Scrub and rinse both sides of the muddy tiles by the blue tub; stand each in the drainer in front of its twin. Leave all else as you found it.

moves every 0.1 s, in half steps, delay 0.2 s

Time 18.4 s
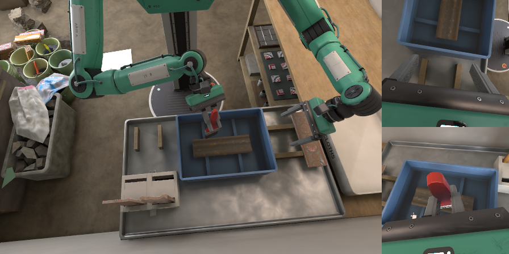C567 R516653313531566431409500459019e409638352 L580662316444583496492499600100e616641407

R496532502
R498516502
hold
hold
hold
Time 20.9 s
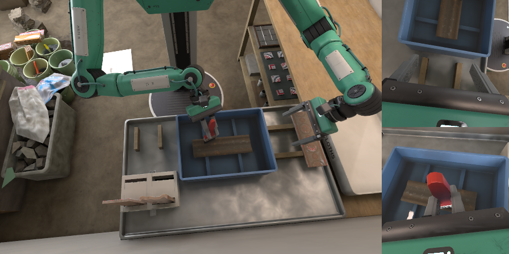C567 R516666312531567432409500458019e407644357 L580662316444583496492499600100e617640407

R518498503
R562500508
R599500512
R611500516
R609500516
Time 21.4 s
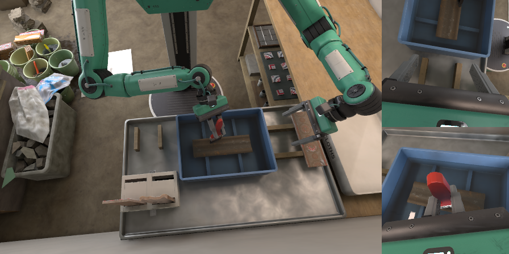C567 R525666313531567432409500458019e413644357 L580661316444583496492499600100e617640407

R607500516
R563500512
R478500501
R408500490
R379500485
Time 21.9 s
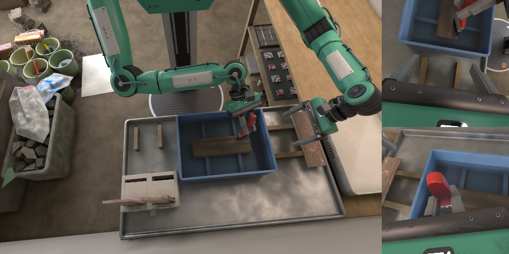C567 R548666316531567432409500458019e440645359 L580662316444583496492499600100e617640407

R381500487
R385500489
R385500489
R383500489
R424500491
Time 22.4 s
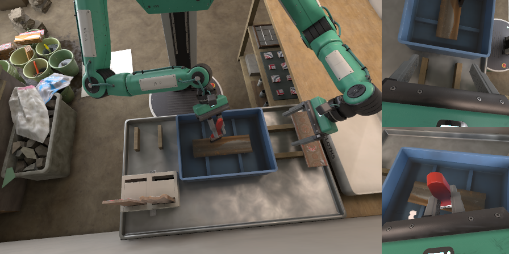C567 R519666313532566432409500458019e414648360 L580662316444583496492499600100e617640407

R512500498
R584498503
R614500506
R610500508500500500500
R604500508
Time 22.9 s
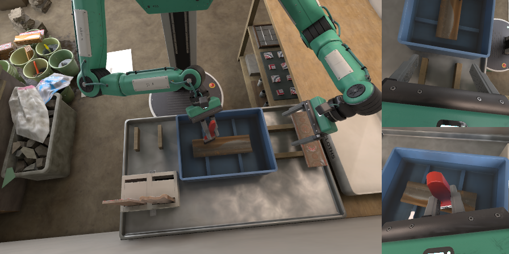C567 R519666311531567432409500458019e409648361 L580662316444583496492499600100e617640407

R606500508
R608500506
R566498501
R478498493
R407498484
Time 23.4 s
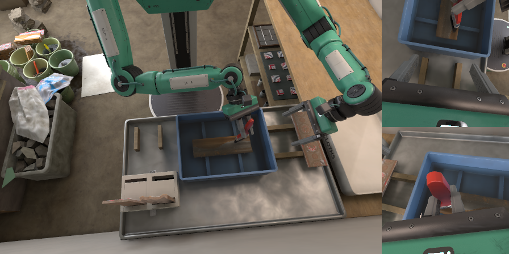C567 R549666312531567433409500458019e439648361 L580662316444583496492499600100e617640407

R381500479
R381500479
R387500482
R387500480
R385500481
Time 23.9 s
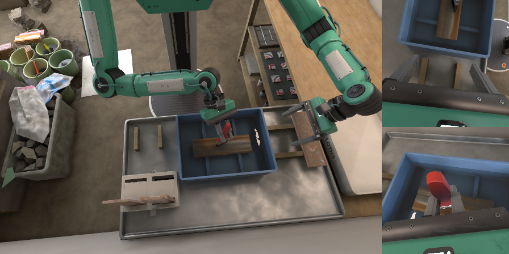C567 R525666308532567433409500458019e421650362 L580661316444583496492499600100e617640407

R427500485
R514500493
R586500503
R614500508
R614500508
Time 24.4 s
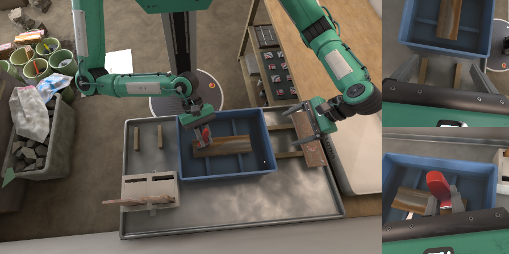C567 R513666305532567433409501458019e405650364 L579661316444583496492499600100e617640407

R608500506
R606500508
R608500508
R568500503
R482500493
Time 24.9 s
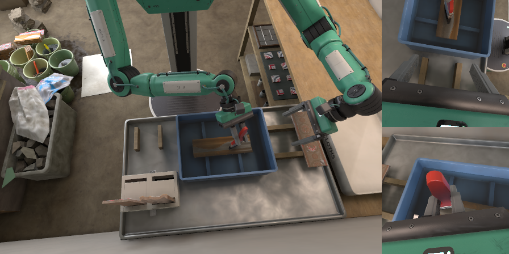C567 R543666306531567433409500458019e435650363 L580661316444583496492499600100e617640407

R409500484
R381500479
R381500479
R387500480
R385500481
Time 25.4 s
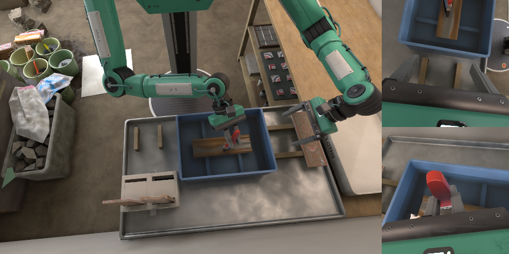C567 R531666303532567433409501458019e429651363 L579661315444583496492499600100e617640407

R385500481
R427500487
R514500499
R584500509
R611500514
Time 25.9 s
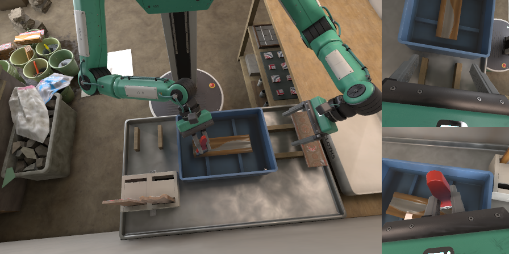C567 R508666298532567433409501458019e406652366 L580661316444583496492499600100e617640407

R611500514
R607500516
R607500514
R609500514
R587498513
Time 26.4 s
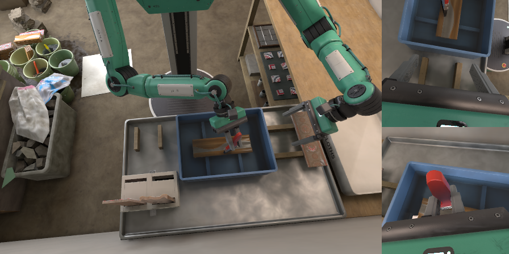C567 R538666301531567433409500458019e432652365 L580662316444583496492499600100e617640407

R542498508
R508498504
hold
hold
hold
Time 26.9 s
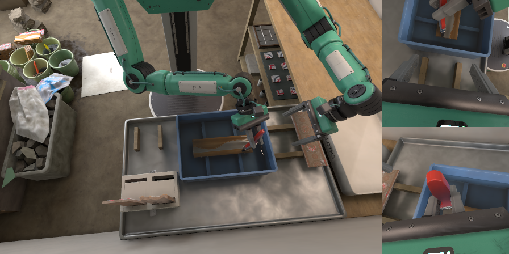C567 R553666303531567433409500458019e448649366 L580662316444583496492499600100e617640407

R476498499
R432500497
R396500496
R386500496
R384500495
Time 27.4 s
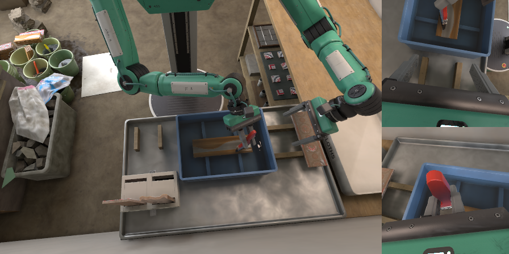C567 R544666303532567433409501458019e442651366 L580662316444583496492499600100e617640407

R388500496
R386500496
R384500497
R426500501
R516500509
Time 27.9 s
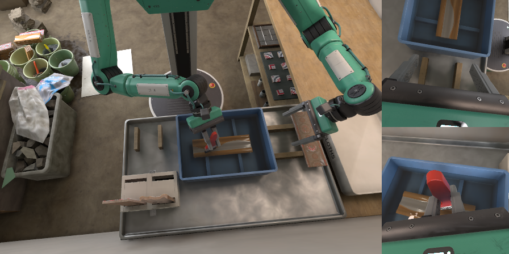C567 R513666302532567432409501458019e415657370 L580662316444583496492499600100e617640407

R587500517
R613500522
R611500522
R609500522
R607500522
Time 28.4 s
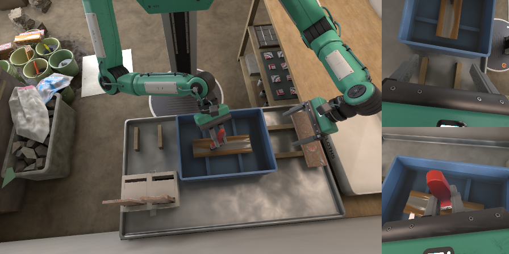C567 R525666304531567433409500458019e421657370 L580662316444583496492499600100e617640407

R609500524
R569500519
R480500507
R408498498
R380500495
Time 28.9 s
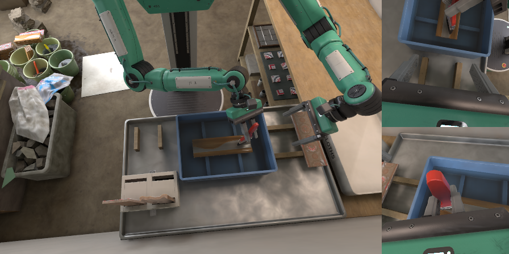C567 R549666309531567432409500458019e446655372 L580662316444583496492499600100e617640407

R380498497
R388498496
R388498494
R384500495
R426500501
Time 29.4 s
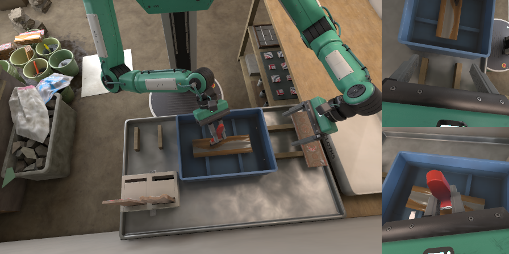C567 R519666308532567433409500458019e422660375 L580662316444583496492499600100e617640407

R516500511
R587500519
R613500522
R611500522
R607500522
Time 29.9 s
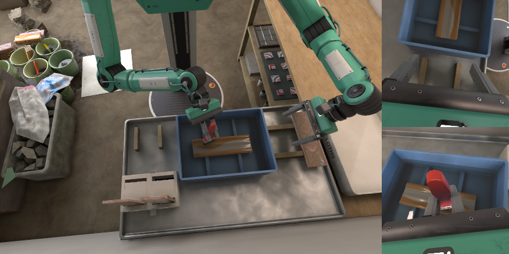C567 R519666310531567433409500458019e417662377 L580662316444583496492499600100e617640407

R605500522
R609500522
R569500515
R480500501
R408498490
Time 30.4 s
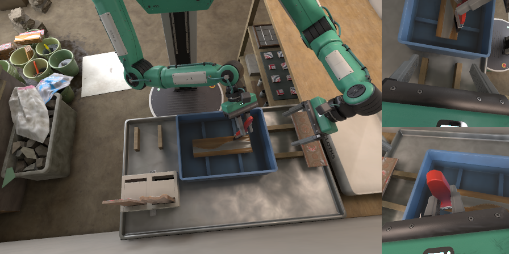C567 R548666315531567433409500458019e444659377 L580662316444583496492499600100e617640407

R381500485
R383500483
R387500484
R389500486
R385500485
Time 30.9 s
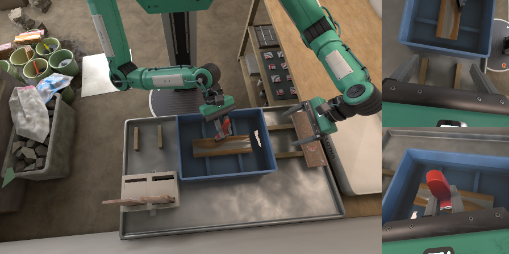C567 R524666312532567433409501458019e428663379 L580661316444583496492499600100e617640407

R403500488
R448500494
hold
R498500500
hold
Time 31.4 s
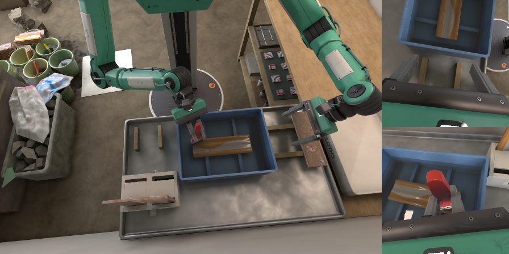C567 R503666310532567433409501458019e408664382 L580661316444583496492499600100e617640407

R494494500502502498500
R490482500504504498500e498494488
R484458501508506496500
R476434501514508491500
R468420501518512489500
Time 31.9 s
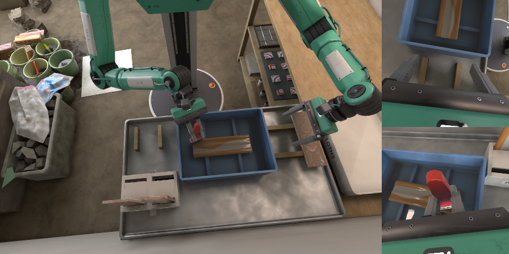C567 R502664309531568434408502460019e408664381 L580662315444583496492499600100e617640407

R464424501522516487500
R466438501525518485500
R470456501527518485500
R472472501527518485500
R474484501527520485500
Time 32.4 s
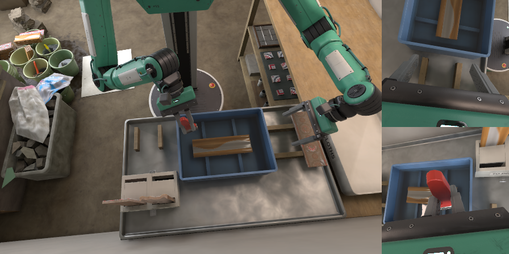C567 R494645309532577444405520475019e412661376 L580662316444583496492499600100e617640407

R476492501526520487500
R476496503525518485500
R476500503525518485500 L492498502
R478502503527518485500 L480500501
R478500503527518485500e510498498 L462506497
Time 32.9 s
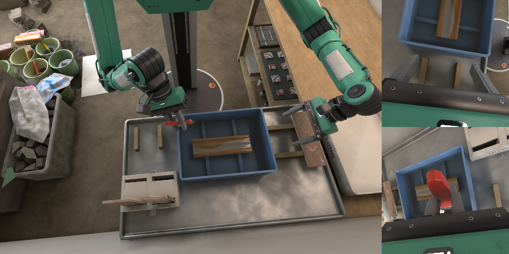C567 R488643309535584459407538499019e418661375 L580662316444583496492499600100e617640407

R478500501527518485500e492494490 L438510494500500498500
R478500501525518485500e481490487 L418512493
R476500501525518485500e478492489 L408516494500500498500
R478498503527518485500e478492489 L404516494500498498500
R480498503527518485500e478492491 L404518494500498498500
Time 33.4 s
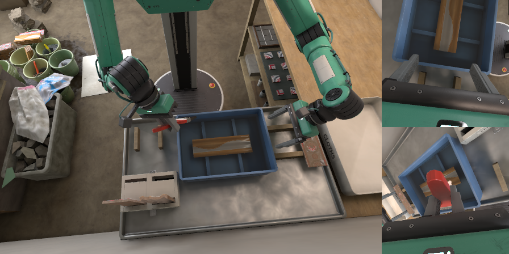C567 R482643310541587475416547525019e419661375 L565664314445583496492499600100e613644405

R480498501527518485500e474492493 L404518494500500498500
R480498501525518485500e474492493 L404516494500500498500
R478498501525518485500e472494495 L406516494500500498500
R480498503525518485500e470494495 L412514493500500498500
R484498503522514487500e472492495 L426512495
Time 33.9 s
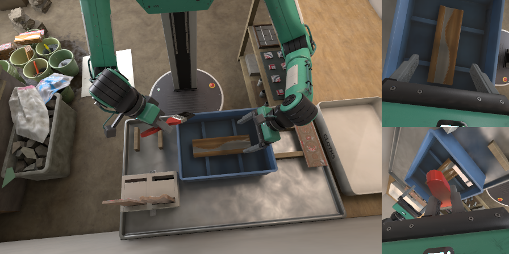C567 R477643309551585489429549551019e412659373 L539670312447585496491499600100e601651398

R488498500516510491500e478492497 L450508496
R494498502508506496500e486494497 L474504499500498500500
L490500502
hold
hold
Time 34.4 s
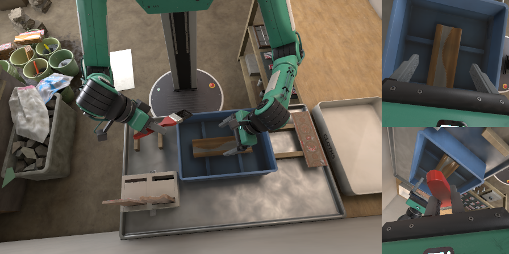C567 R474643309557582496440546565019e405657373 L524673311448585496490499600100e591654393

hold
hold
hold
R500498502
L502498502
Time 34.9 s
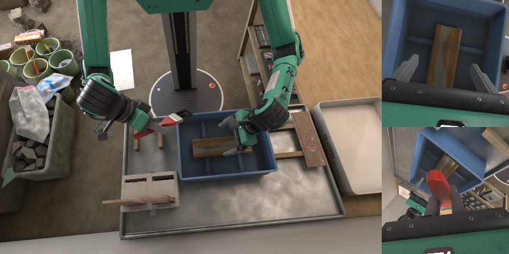C567 R474643310557582496439546565019e405657373 L524673311448585496490499600100e591654393

hold
hold
hold
L498510502
L498526502
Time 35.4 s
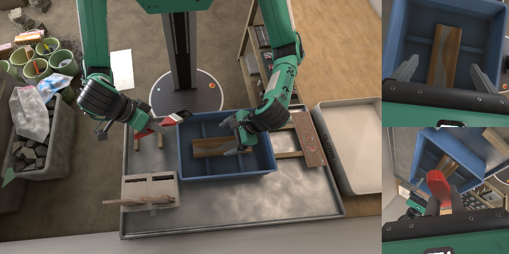C567 R474643309557582496439546565019e405657373 L524673311448585496490499600100e591654393

L498552504500502498500
L498572504
L498576504500502500500
L498568502
L498554504
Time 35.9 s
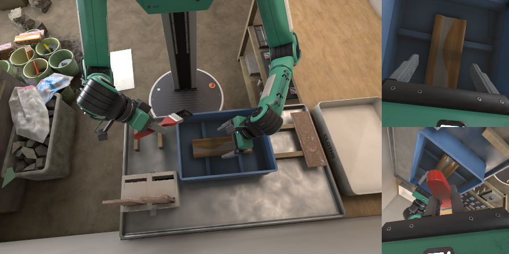C567 R474643309557582496439546565019e405657373 L524686311448585497492499600100e590657396

L500536502
L500522502
L500512502
hold
hold
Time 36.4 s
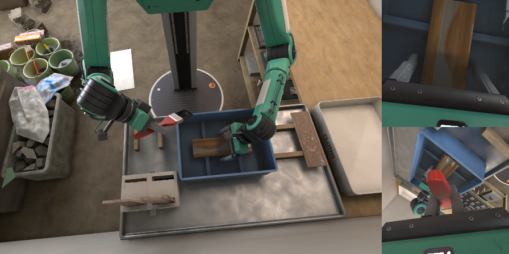C567 R474643309557582496439546565019e405657373 L524697312448585497492499600100e588659399

L500498502498500500460
L500498502498500500460
L500498502500500500460
L498498500500500500460
L498498500500500500490
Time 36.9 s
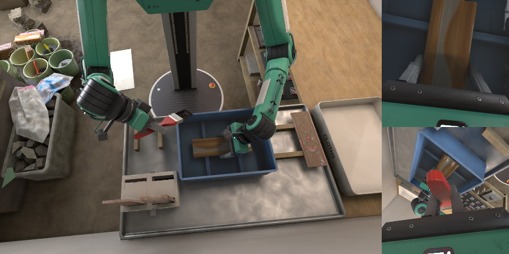C567 R474643309557582496439546565019e405657373 L524698312448585496492499600074e588660400

L500498502500500500490
L500498502500500500490
hold
hold
hold
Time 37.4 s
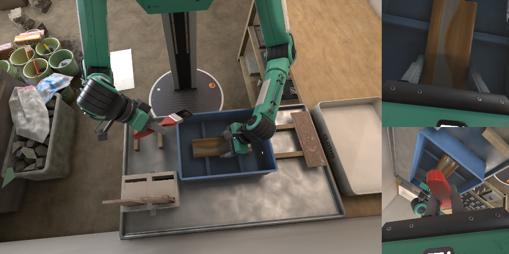C567 R474643309557582496439546565019e405657373 L524698312448585496492499600075e588660400

hold
R500500502502502498500e494496498 L500492502
R498500504506504498500e484494497 L500484502
R496502504510506496500e476492497 L498474500
R496504504514508491500e470492499 L498464502
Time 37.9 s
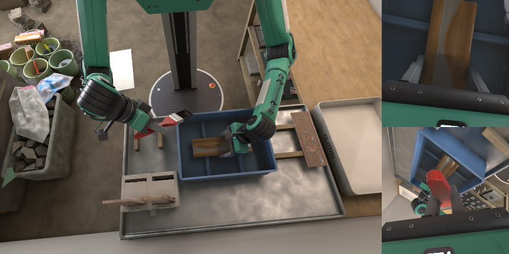C567 R474643310558582496440545566019e405657373 L524697312448585496492499600075e588659399

R498506506518512489500e468494501 L500452502500500502500
R496506506520514489500e468494503 L500440502500500508500
R496506506520514487500e472496507 L498424500499500520500
R496506506520514487500 L496412500497500530500
R496508506522514487500 L496414502495500534500
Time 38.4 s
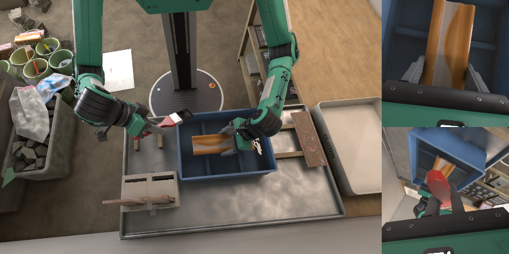C567 R474645310564577502451539578019e397655373 L524685311444583496492499600075e590658398

R498506504522514489500 L496420502495500534500
R498506504520514489500 L496428504497500536500
R496506504520514489500 L494436504497500536500
R496508504520514489500 L494444504497500534500
R496506504520514487500 L496448506495500534500
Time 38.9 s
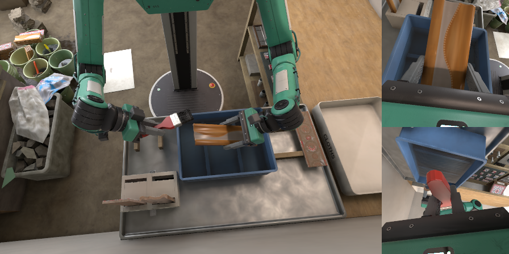C567 R473648311573568507467527590019e396658377 L523664311421560494492499600075e590659400

R496506506520514487500 L496452506495500536500
R498506504520514489500 L496454506497500536500
R502506504520514489500 L498456506497500534500
R508504504522514489500 L498456506495500534500
R522500507520512489500 L498458506497500534500
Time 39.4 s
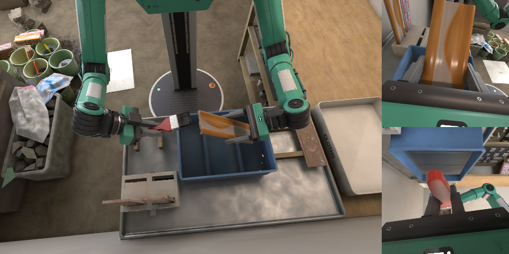C567 R472650312581558509481511598019e398662383 L522651312405531493492499600075e585663404

R536494507516512489500 L498458508497500536500
R546490506510508494500 L498458508495500534500
R548490508 L498456508495500534500
R548488508 L500460506497500532500
R546488506 L500464506497500530500
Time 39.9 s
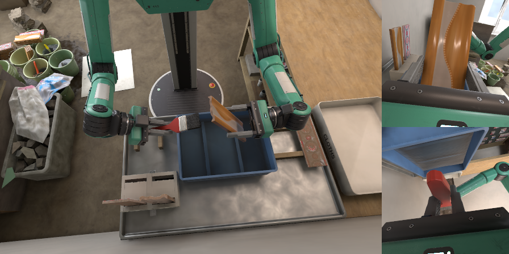C567 R481649313586550508491498600019e405665386 L522639314400498492492499600075e577667407

R546486506 L498472506497500522500
R544488506 L500480504499500514500
R536490507 L498490502500500508500
R526490505 L498496502
R520490503
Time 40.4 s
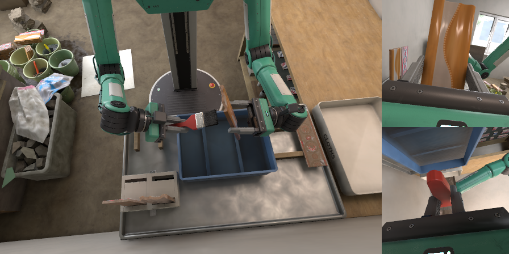C567 R494647314586550508491498600019e412665383 L522632314403477492492499600075e570670408

R516492503
R510494504
R504496504
R502496502
R500498502
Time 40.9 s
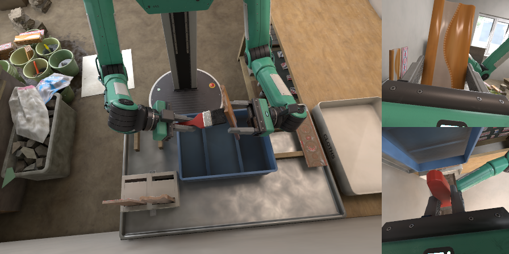C567 R499645314586550508491498600019e416665382 L522632314403476492492499600075e569670408

hold
hold
hold
hold
hold
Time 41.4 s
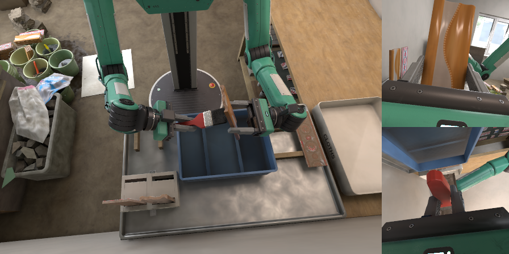C567 R499645314586550508491498600019e416665382 L522632314403477492492499600075e569670408

L498496502
hold
hold
L498496504
hold
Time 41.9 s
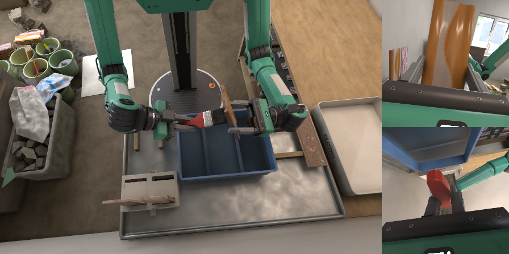C567 R499645314586550508491498600019e416665382 L522632314403477492492499600075e569670408

R500498502500502500500
R504498504500502504500
R506498504
R506496502500500504500
R506496504
